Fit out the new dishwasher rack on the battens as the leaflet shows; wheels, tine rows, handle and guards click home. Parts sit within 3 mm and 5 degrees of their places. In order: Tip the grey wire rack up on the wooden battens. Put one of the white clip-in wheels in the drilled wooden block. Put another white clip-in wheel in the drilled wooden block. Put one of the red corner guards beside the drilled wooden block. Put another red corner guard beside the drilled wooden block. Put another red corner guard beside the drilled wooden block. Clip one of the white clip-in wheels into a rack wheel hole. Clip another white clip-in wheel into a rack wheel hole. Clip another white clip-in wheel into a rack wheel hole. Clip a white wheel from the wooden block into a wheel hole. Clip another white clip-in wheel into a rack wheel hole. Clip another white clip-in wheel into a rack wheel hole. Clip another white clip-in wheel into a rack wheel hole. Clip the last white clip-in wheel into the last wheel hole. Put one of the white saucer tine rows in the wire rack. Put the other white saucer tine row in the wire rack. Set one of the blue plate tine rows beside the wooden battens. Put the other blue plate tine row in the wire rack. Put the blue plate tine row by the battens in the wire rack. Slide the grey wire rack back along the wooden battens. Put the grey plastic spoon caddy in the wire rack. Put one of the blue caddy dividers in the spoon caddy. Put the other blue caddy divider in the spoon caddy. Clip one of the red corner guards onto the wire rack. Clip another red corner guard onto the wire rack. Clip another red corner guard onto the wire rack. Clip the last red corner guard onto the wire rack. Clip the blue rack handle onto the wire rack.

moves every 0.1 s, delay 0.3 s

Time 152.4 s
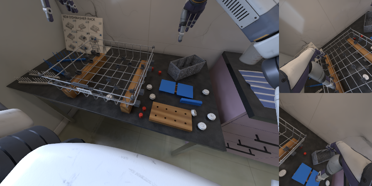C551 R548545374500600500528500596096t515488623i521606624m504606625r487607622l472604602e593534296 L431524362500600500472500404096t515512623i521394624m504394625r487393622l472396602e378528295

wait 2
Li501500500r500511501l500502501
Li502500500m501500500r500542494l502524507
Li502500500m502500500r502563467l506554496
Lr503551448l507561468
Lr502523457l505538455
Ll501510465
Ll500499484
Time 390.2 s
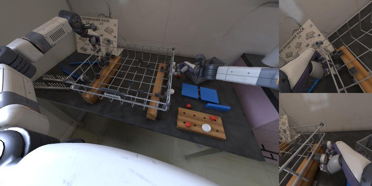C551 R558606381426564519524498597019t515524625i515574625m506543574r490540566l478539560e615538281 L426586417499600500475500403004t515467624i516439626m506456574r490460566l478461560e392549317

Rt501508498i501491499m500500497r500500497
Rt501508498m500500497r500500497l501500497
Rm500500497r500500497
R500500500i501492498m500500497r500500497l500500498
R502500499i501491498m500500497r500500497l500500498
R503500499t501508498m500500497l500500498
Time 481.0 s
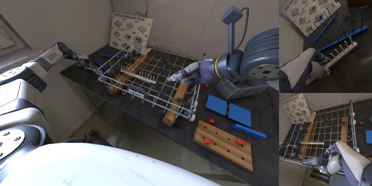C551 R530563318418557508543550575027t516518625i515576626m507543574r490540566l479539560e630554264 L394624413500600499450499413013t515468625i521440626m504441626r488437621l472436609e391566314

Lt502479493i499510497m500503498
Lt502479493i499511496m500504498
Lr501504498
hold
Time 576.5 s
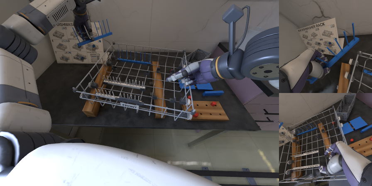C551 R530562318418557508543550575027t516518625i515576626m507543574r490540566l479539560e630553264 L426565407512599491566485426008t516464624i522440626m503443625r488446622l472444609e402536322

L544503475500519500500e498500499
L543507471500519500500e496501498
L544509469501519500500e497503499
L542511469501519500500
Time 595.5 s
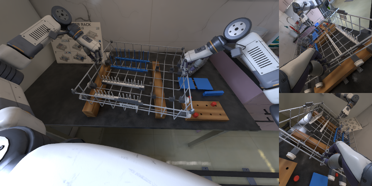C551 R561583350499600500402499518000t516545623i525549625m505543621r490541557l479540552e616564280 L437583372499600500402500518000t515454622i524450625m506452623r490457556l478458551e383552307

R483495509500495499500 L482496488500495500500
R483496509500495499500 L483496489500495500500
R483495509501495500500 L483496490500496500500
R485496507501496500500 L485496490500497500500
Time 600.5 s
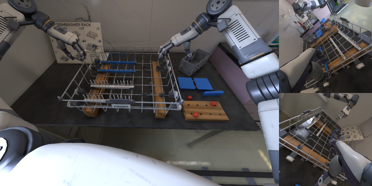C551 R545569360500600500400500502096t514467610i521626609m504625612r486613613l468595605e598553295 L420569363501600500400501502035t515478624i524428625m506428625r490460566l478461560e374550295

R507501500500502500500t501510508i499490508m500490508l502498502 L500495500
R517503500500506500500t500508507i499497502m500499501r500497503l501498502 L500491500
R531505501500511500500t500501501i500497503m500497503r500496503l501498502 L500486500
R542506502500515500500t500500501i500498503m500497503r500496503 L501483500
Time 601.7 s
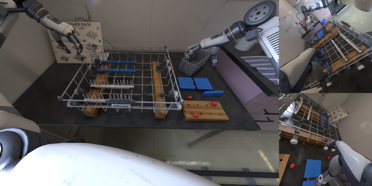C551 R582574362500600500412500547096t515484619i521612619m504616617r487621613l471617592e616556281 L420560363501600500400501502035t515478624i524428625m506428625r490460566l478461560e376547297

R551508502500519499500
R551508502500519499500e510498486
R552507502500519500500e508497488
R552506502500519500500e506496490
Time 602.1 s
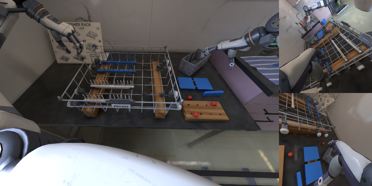C551 R601577363499600500426500568096t515474615i521620616m504620617r487621613l471617592e623557273 L420560363501600500400501502035t515478624i524428625m506428625r490460566l478461560e376547298

R551507502500519499500
R551507503500519499500
R548507502501517499500
R545506502501516499500
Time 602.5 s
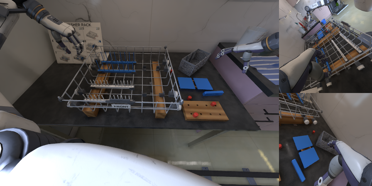C551 R627581364499600500452500588096t515474615i521620616m504620616r487621613l471617592e627556269 L420561363501600500400501502035t515478624i524428625m506428625r490460566l478461560e376547297

R534504502500513500500
R522503501500508500500
R510502501500504499500
hold
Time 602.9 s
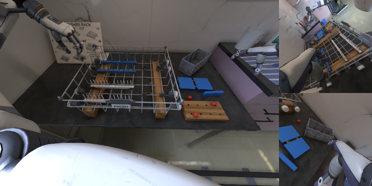C551 R647584365500600500476500597096t515474615i521620616m504620616r487621613l471617592e627555269 L420560363501600500400501502035t515478624i524428625m506428625r490460566l478461560e376547297

hold
R500500500
hold
B501500501
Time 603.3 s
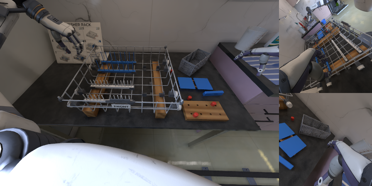C551 R651584365500600500481500598096t515474615i521620616m504620616r487621613l471617592e626554270 L420561363501600500400501502035t515478624i524428625m506428625r490460566l478461560e376547297

B502495508
R500500501 B503486520
B506477535
B508468548
L501500501 B508460558
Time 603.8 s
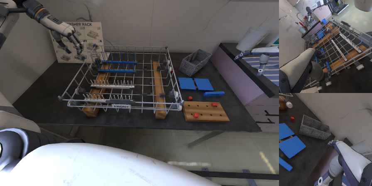C551 R651584365500600500481500598096t515474615i521620616m504620616r487621613l471617592e626554269 L420561363501600500400501502035t515478624i524428625m506428625r490460566l478461560e376547298

B507454566
B506451570
B504451571
B500452570
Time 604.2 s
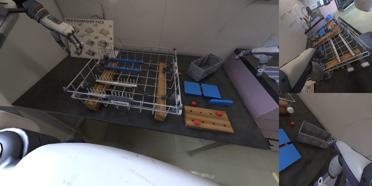C551 R651584365500600500481500598096t515474615i521620616m504620616r487621613l471617592e626554270 L420561363501600500400501502035t515478624i524428625m506428625r490460566l478461560e376547297

B497455565
B496461556
B495468547
B495477535
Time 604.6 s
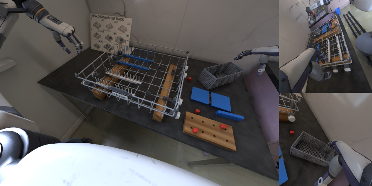C551 R651585365500600500481500598096t515474615i521620616m504620616r487621613l471617592e624554268 L419561363501600500400501502035t515478624i524428625m506428625r490460566l478461560e375547301

B497487521
hold
hold
hold
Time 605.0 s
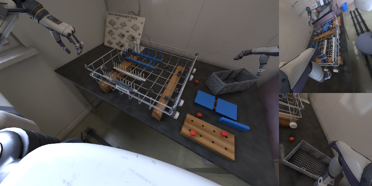C551 R651584365500600500481500598096t515474615i521620616m504620616r487621613l471617592e625554270 L419560363501600500400501502035t515478624i524428625m506428625r490460566l478461560e375548299

hold
hold
R501503499
R501506499
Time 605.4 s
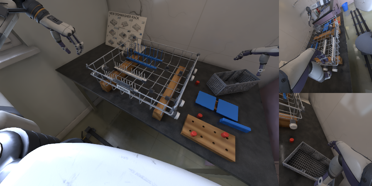C551 R651584365500600500481500598096t515474615i521620616m504620616r487621613l471617592e626554270 L419561363501600500400501502035t515478624i524428625m506428625r490460566l478461560e376547297

R501511499
R501515499
R501514499
R501510500
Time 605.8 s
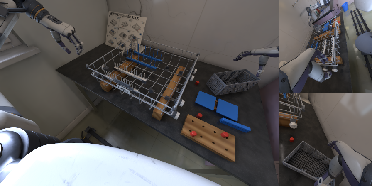C551 R651586365500600500481500598096t515474615i521620616m504620616r487621613l471617592e626554270 L419561363501600500400501502035t515478624i524428625m506428625r490460566l478461560e376547297

R500506500
hold
hold
hold
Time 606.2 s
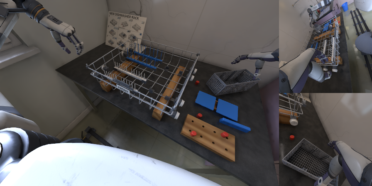C551 R652591365500600500481500598096t515474615i521620616m504620616r487621613l471617592e626557269 L419561363501600500400501502035t515478624i524428625m506428625r490460566l478461560e376547297

hold
R501504500
R501509500
R501515501
R501518501
R500517500
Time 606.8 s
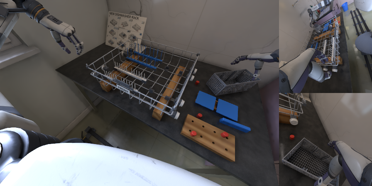C551 R652592365500600500481500598096t515474615i521620616m504620616r487621613l471617592e626558269 L419561363501600500400501502035t515478624i524428625m506428625r490460566l478461560e376547297

R500515500
R500514500
R500512500
R500510500
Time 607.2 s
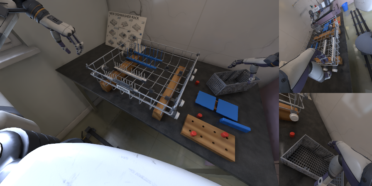C551 R652600365500600500481500598096t515474615i521620616m504620616r487621613l471617592e626561269 L419561363501600500400501502035t515478624i524428625m506428625r490460566l478461560e376547297

R500507500
hold
hold
R500500500t500502502i500491505m500495504r500494504l500496504
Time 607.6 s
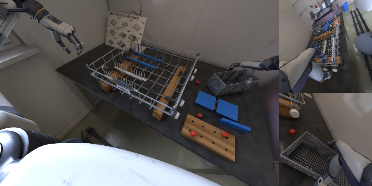C551 R652605365500600500481500598096t515474615i521620616m504620616r487621613l471617592e626564268 L419561363501600500400501502035t515478624i524428625m506428625r490460566l478461560e376547297

Rt500512507i500485508m500489507r500488508l500491508
Ri500486508m500488508r500488507l500490508
Rt500509505i500489505m500488505r500488505l501489507
Rt500499499i500501499m500488502r500488502l501488507
Rt500495496m500488501r500489501
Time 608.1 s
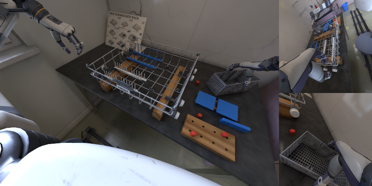C551 R652605365500600500481500598096t515475616i521615619m504618618r487617615l471615594e626564268 L419561363501600500400501502035t515478624i524428625m506428625r490460566l478461560e376547297

Rt500512504i500492503m500500501r500499500l500498501
Rt500546509i499479506m500497501r500499500l500505497
Rt502568505i499468506m500492501l500505497
Rt502572500i499466505m500485501r501491502
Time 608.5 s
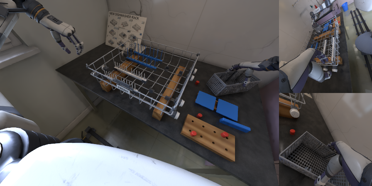C551 R652605365500600500481500598096t515477618i521610622m504602625r487602621l472600605e626564268 L419561363501600500400501502035t515478624i524428625m506428625r490460566l478461560e376547297

Ri499465505m500482501r501488502
Rt503567498i499464505r501487503
hold
hold
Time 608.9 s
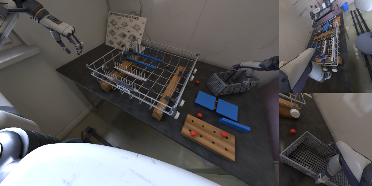C551 R652604365500600499481501598096t514484622i521608623m504606625r487606621l472604602e626564269 L420560363501600500400501502035t515478624i524428625m506428625r490460566l478461560e376548298

R500501502
R500496502r501489502
R500487503
R499477501502500500500
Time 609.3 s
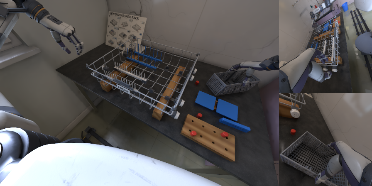C551 R652604365500600499481501598096t515484621i521608623m504606625r487605621l472604602e626563269 L419561363501600500400501502035t515478624i524428625m506428625r490460566l478461560e376548298

R495467499501499500500t500566498r501488502
R492459499501497500500
R486454500500495500500e500479501
R481452499500494500500e501476502
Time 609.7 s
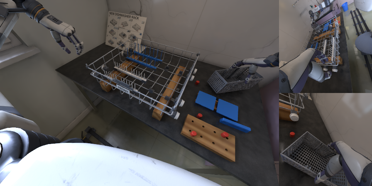C551 R652598365500600500481500598096t516484622i521608623m504606625r487605621l472604602e626561269 L419561363501600500400501502035t515478624i524428625m506428625r490460566l478461560e376547297

R478451498500493500500
R477451498500492500500
R477452499500492500500t499566498i500463505
R477452499500493500500
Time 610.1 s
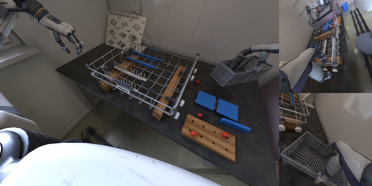C551 R646581365500600500474500597096t516484622i521608623m504606625r487605621l472604602e626553269 L419560363501600500400501502035t515478624i524428625m506428625r490460566l478461560e376547297

R475454499500492500500
R472459498500492500500
R465470497500492500500t499565499m501480501r501487503
R459481497499493500500
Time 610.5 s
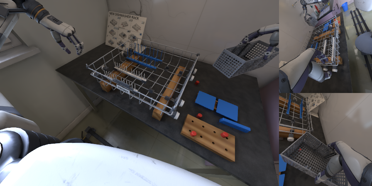C551 R636560364500600500464500593096t515484622i521608623m504606625r487606621l472604602e624544272 L419561363501600500400501502035t515478624i524428625m506428625r490460566l478461560e376547297

R453492497499493500500e501501499
R449498497500492501500
R448500496500492501500
R447500497500492500500
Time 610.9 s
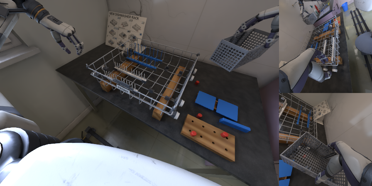C551 R619546363501600500452500588096t514484621i522608623m505606625r488606621l472604602e621539275 L419561363501600500400501502035t515478624i524428625m506428625r490460566l478461560e376547297

R446499497500492500500
R447500497500493501500
R447500496499493501500e491500510
R447499496499492500500
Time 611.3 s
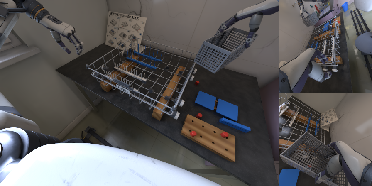C551 R599546361501600500443500582096t514484621i522608623m505606625r488606621l472604602e621542275 L419561363501600500400501502035t515478624i524428625m506428625r490460566l478461560e376547297

R447499497500492500500t501564499i498463505
R446499497500492500500
R447500496500492500500
R449500496500492501500
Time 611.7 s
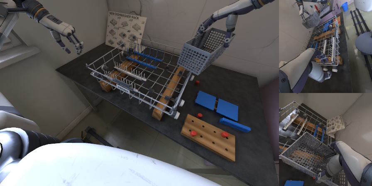C551 R576546360501600499434501575096t514484621i522608623m505606625r488606621l472604602e617542280 L419560363501600500400501502035t515478624i524428625m506428625r490460566l478461560e376547298

R455507497500492501500e484501514
R463516498500493500500e489507509
R477530498500493500500e496515505
R489541499500492500500
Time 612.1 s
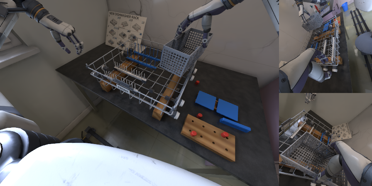C551 R551546358500600500424501565096t514484621i521608623m504606626r487606621l472604602e609542287 L419560363501600500400501502035t515478624i524428625m506428625r490460566l478461560e376547298

R497545500500493500500t502563500
R500544500500494500500
R500534500500496501500
R500526500
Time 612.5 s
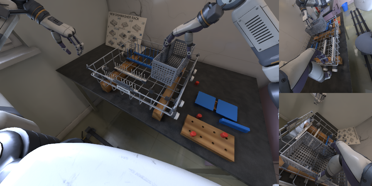C551 R542562357501600500417501556096t514484621i521608623m504606626r487606621l472604602e607549289 L419562363501600500400501502035t515478624i524428625m506428625r490460566l478461560e376548297

R500515500500499500500
R500508500
R500503500
hold
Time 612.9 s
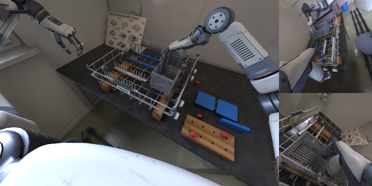C551 R542575357500600500415500553096t515484621i521608623m504606626r487605621l472604602e608559288 L419562363501600500400501502035t515478624i524428625m506428625r490460566l478461560e376548297

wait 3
R500500499
R500501499499500500500
R501503500498499500500t500562500i499462505
R501504500
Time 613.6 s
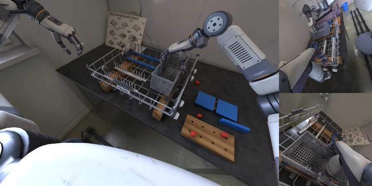C551 R542577357501600499415501552096t515484621i521608623m504606626r487605621l472604602e609561287 L419561363501600500400501502035t515478624i524428625m506428625r490460566l478461560e376548297

R501505500499499501500
R501505499
R501505500
R500506500
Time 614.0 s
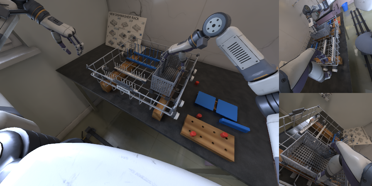C551 R542579357501600498414502551096t515484621i521608623m504606626r487605621l472604602e608561288 L419562363501600500400501502035t515478624i524428625m506428625r490460566l478461560e376548297

R500507500
R500507500
R500506500
R500506500
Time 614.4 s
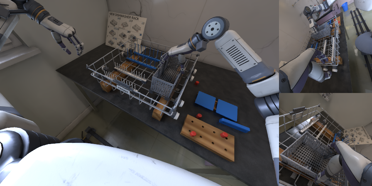C551 R543581357500600497414501551096t515484621i521608623m504606626r487605622l472604602e609563287 L419561363501600500400501502035t515478624i524428625m506428625r490460566l478461560e376548297

R500505500
R500503499
hold
R500500500
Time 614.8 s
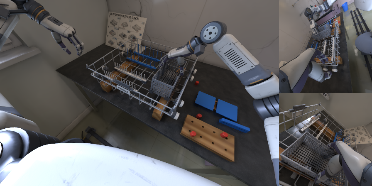C551 R543584357500600497414501551096t515484621i521608623m504606626r487605622l472604602e609565287 L419561363501600500400501502035t515478624i524428625m506428625r490460566l478461560e376548297

Rt499561501r501486503
hold
Rt499546505i499471506m500486501r501490502
Rt499515504i500491503m500495500r500497501
Rt500499499i500501499m500501499r500501500l500501499
Rt500498498i500502498m500504498r500504499l500503498
Rt500496497i500504497m500505497r500505498l500506496
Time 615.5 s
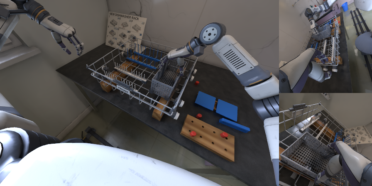C551 R543585357500600497414501551096t515483621i521608623m504605626r487605622l472604602e609565286 L419562363501600500400501502035t515478624i524428625m506428625r490460566l478461560e376548297

Rt500491494i500511492m500512492r500511493l500510493
Rt501494496i500508495m500510494r500510494
Rt505497498i500504497m500506496r500507495
Rt504500500
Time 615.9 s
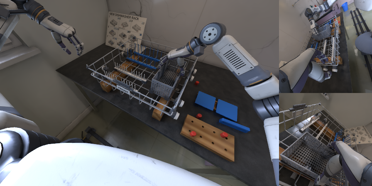C551 R543585357500600497414501551096t515480619i521611621m504609624r487609621l472607600e609565286 L419561363501600500400501502035t515478624i524428625m506428625r490460566l478461560e376548297

Ri500499501
Rt501501500
Rt496501499
Rt496501500
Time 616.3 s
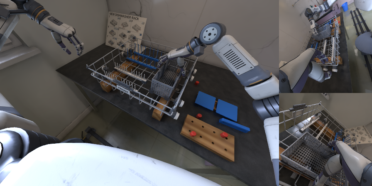C551 R543585357500600497414501551096t519474616i521618616m504618618r487618614l472615594e609565286 L419562363501600500400501502035t515478624i524428625m506428625r490460566l478461560e376548297

hold
hold
hold
R500497500
